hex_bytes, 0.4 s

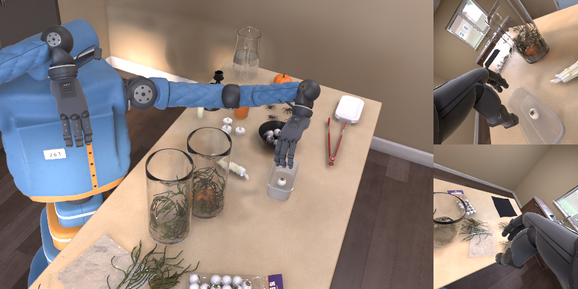R -277 713 849, 0 100 0, 36 0 -93, 40, tips 17 18 123, 26 75 125, 6 75 125, -15 76 121. L 291 951 1070, 9 97 -22, 54 14 83, 66, tips 17 -6 123, 27 -87 125, 6 -88 125, -16 -88 121. Camera 1087, 5 65 76, 100 -7 0

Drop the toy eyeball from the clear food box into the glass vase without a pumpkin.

80080080080080080093D8008008008008008008008008008008008007F783F8428177DB844521800800800800800800800800800800800800
